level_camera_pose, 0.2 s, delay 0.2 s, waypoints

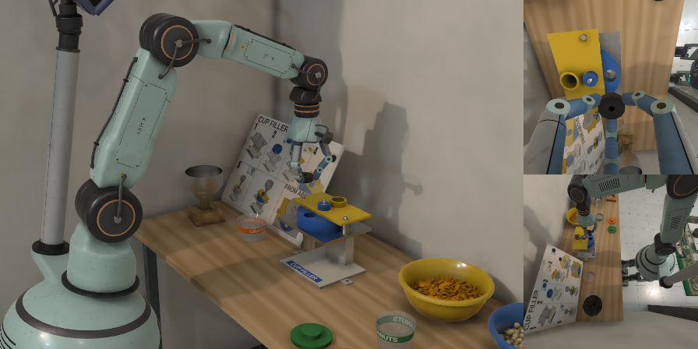R 103 567 1547, 0 100 -2, -100 0 0, 33, tips 0 -23 146, 22 13 145, -21 13 145. Base. Camera 1584, 0 34 94, 100 1 0
R526642637500600498400500500033t500500500i500500500m500500500 B500500500

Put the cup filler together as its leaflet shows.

R535645638501600498400500490019t500515493i482488491m517490491
